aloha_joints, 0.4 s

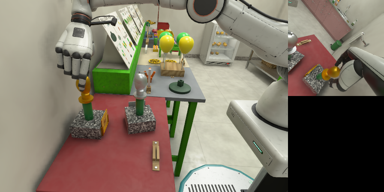R joints 18 58 38 -2 115 -158, 758 -97 231, 15 2 -99, -14 99 0, 35, tips 21 27 177, 22 105 178, 9 61 105, -14 57 94, -31 56 85. Torso joints 536. Base. Camera 553 452 506, -3 -85 -52, -100 1 4
[0.319, 1.015, 0.663, -0.034, 2.009, -2.757, 0.25, 0.021, 0.027, 0.177, 0.022, 0.105, 0.178, 0.009, 0.061, 0.105, -0.014, 0.057, 0.094, -0.031, 0.056, 0.085, 0.536, 0.000, 0.000, 0.000]

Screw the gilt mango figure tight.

[0.316, 1.009, 0.675, -0.029, 2.001, -2.753, 0.24, 0.021, 0.030, 0.177, 0.021, 0.103, 0.178, 0.009, 0.062, 0.104, -0.014, 0.057, 0.094, -0.030, 0.056, 0.085, 0.536, 0.000, 0.000, 0.000]
